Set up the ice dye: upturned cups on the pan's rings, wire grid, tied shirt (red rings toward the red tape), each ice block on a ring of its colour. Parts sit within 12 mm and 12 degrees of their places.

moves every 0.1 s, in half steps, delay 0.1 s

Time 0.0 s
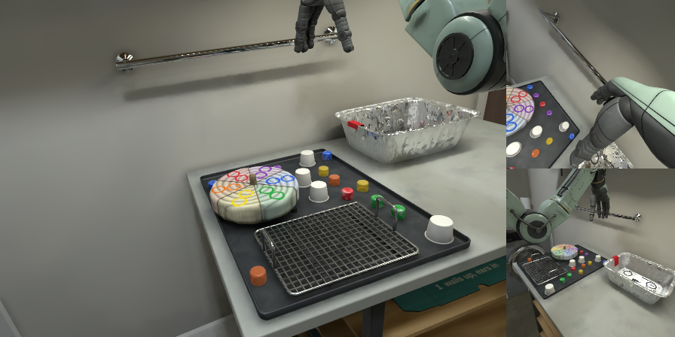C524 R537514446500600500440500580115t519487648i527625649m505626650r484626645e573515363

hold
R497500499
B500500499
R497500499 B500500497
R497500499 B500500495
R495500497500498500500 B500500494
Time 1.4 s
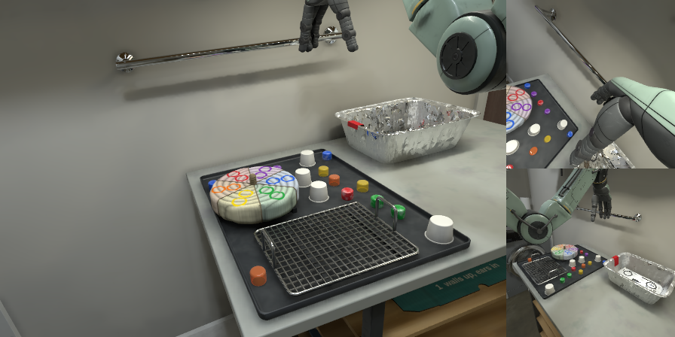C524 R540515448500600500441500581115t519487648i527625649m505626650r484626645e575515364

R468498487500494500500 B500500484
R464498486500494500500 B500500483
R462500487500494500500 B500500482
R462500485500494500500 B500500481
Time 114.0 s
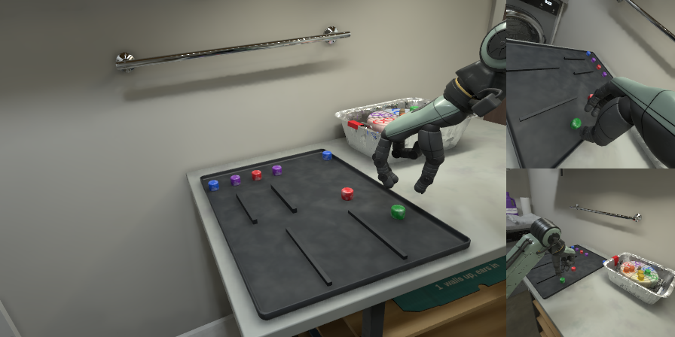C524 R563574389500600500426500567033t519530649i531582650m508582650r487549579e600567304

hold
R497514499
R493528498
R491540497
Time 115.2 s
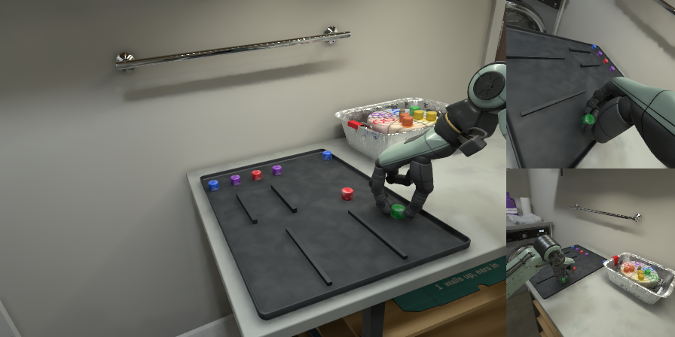C524 R561588389500600500426500567020t519536649i531575651m508576650r487549579e602567296

Rr500500496
Rt501506498i500496499m500497499
Rr500500497
R500498500t500505499r500500497
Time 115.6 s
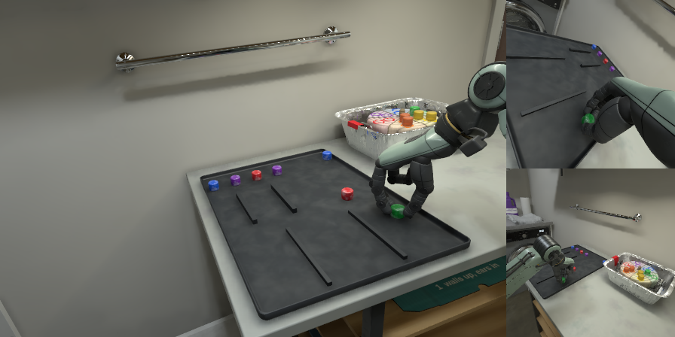C524 R561588389500600500426500567018t520538648i531574650m508576650r487549576e602567296

R503486501r500500497
R505472509r500501497
R516464529500504500500r500501497
R529462550500508500500
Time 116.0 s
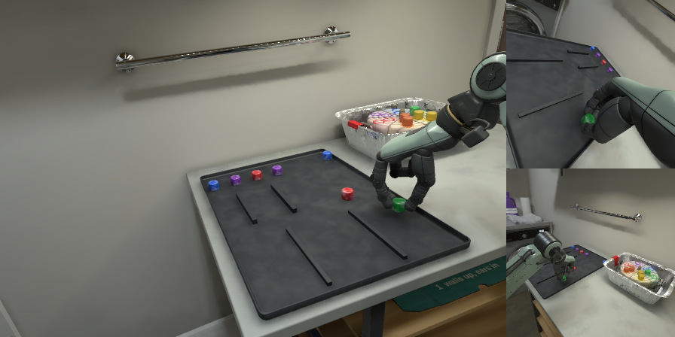C524 R562583390500600500426500568018t519538648i531574650m508575650r487549572e601567298

R541460569500512500500r500501497
R547458581500514500500
R549458587500516500500
R551460586499516498500
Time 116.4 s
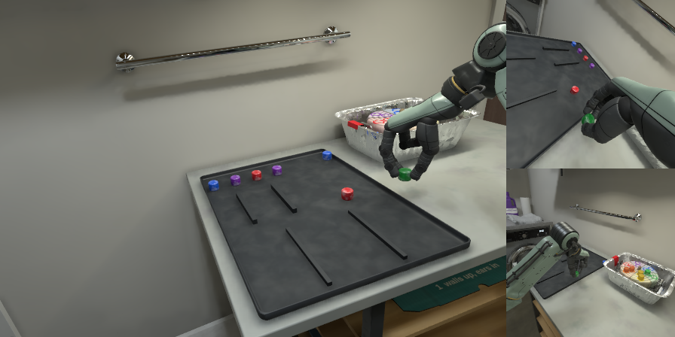C524 R572574406499600500433499574018t519538648i531574650m508575650r487550569e600566314

R551462586499516498500
R552462588502516499500
R552462588502514499500
R551462586502514499500
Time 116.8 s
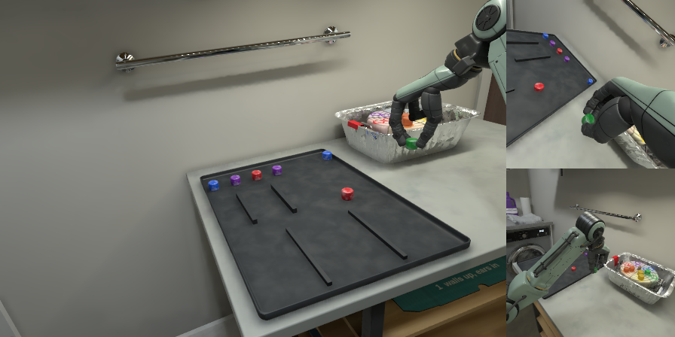C524 R583566426499600499443500582018t519538648i531574650m508575650r487550568e602561334

R551462586502516499500
R552462588501516497500
R551464586501516497500
R551464586502516499500
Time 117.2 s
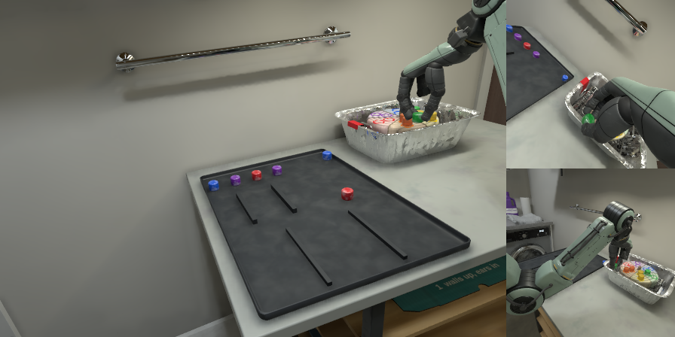C524 R595557445500600499452501588018t519538648i531574650m508575650r487550568e606553352

R552466588502516499500
R552468590502516499500
R553474592504516499500
R553482592504516499500
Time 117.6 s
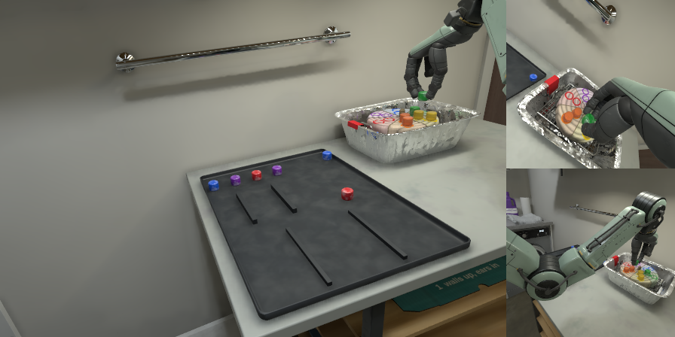C524 R607550465499600499464501593018t519538648i531574650m508575650r487550568e611541367

R552502588502516499500
R548524583502516499500
R532550559504512499500
R516566529504510499500
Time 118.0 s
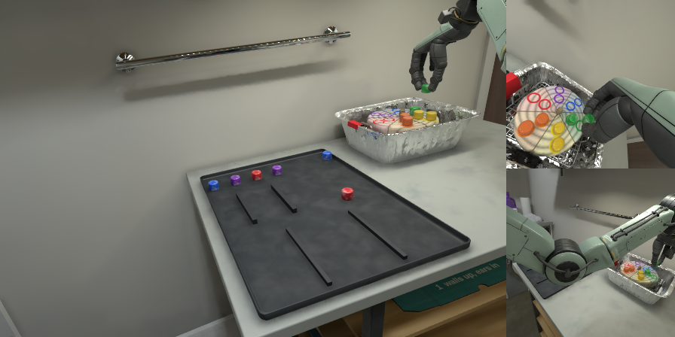C524 R618554485499600499475501597018t519538648i531574650m508575650r487550568e616527379

R505564509
R498552501
R497536499
R497520499t501504499i499497499m500498499r500501500
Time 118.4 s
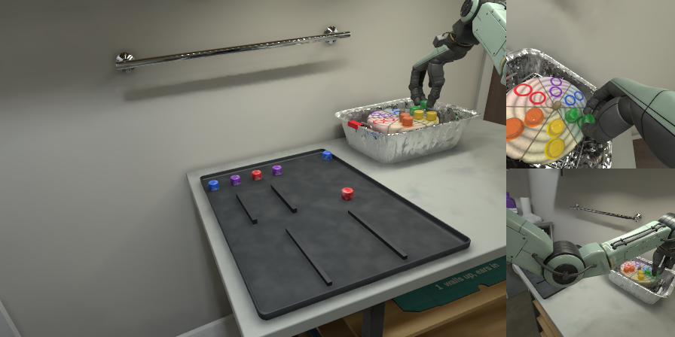C524 R619565486500600499478501597018t519538648i531574650m508575650r487550568e616530377

R498510501t500501500i500499500m500499500
R500506500t500499500i500501500m500501500r500499500
Rr500499500
R499500498t500499500i500501500m500501500
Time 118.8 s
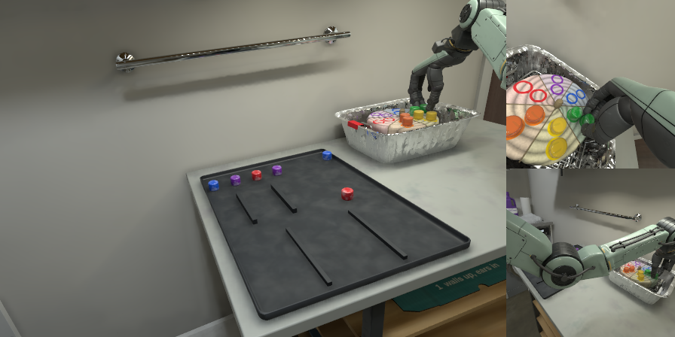C524 R619567487500600500478500597021t519536649i531575650m508577650r487550568e616531376

Rt500499500i500501500m500502500
Rt500499500i500502500
R500498500
R500482500i500503500r500499504
R496464495i500502500r500499506
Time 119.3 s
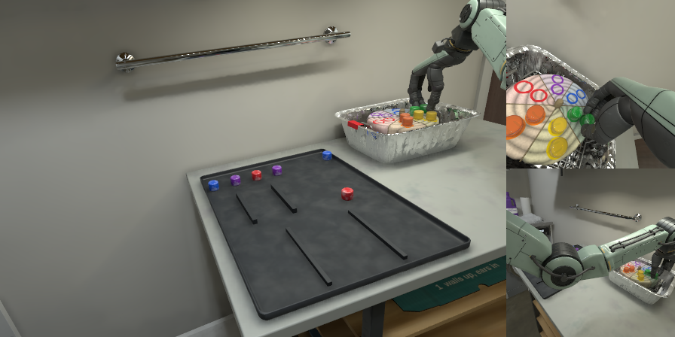C524 R619566486500600500478500597023t519535649i531577650m508578650r487550568e615531376

R482452483t500499500r500499507
R466450467t500498500i500501500m500501500r500499507
R447460446t500495500i500504500m500504500
R431474430r500500503
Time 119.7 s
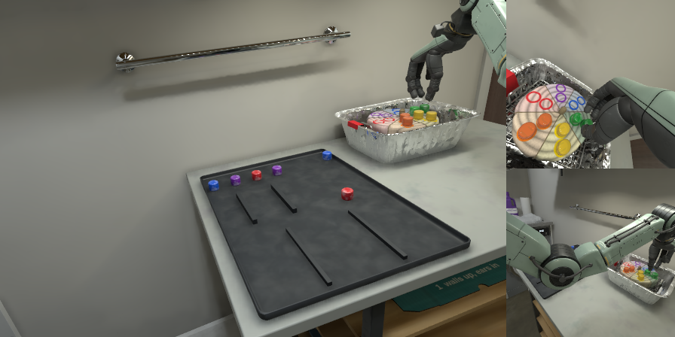C524 R614556481500600501478499598026t519534648i531579650m508579650r487548577e614532375

R424490422r500500502
R422500420
R422508420
R422512422
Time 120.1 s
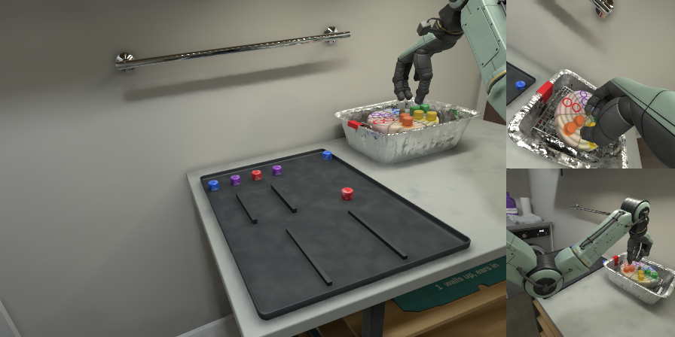C524 R595554462500600501478499598033t519530648i531582650m508582650r487548580e604546362

R420514423
R420516421
R422516420
R422516420
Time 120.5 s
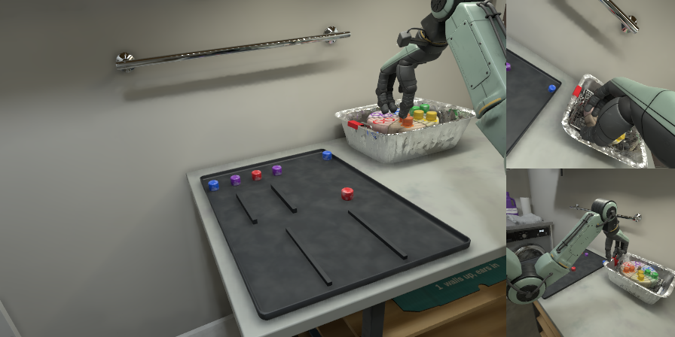C524 R580557447500600501478499598033t519530648i531582650m508582650r487548580e598552353

R422516420
R422516422
R422516422
R424516422
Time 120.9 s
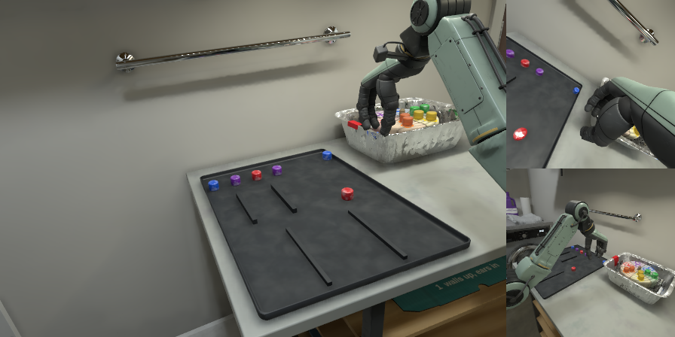C524 R563560429500600501478499598033t519530648i531582650m508582650r487548580e591559339

R430514428
R437512436
R450510451
R463508464
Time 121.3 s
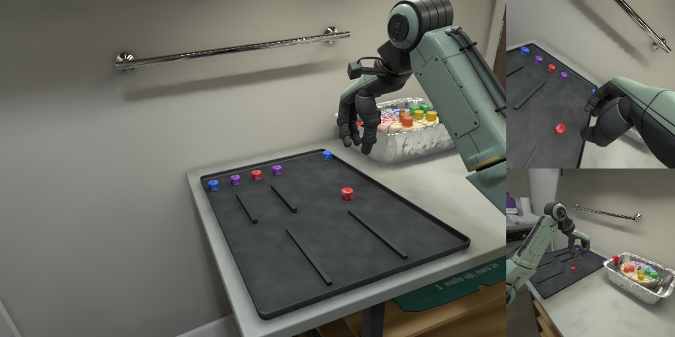C524 R548563414500600501478499598033t519530648i531582650m508582650r487548580e588562328

R481506481
hold
R500500500
hold
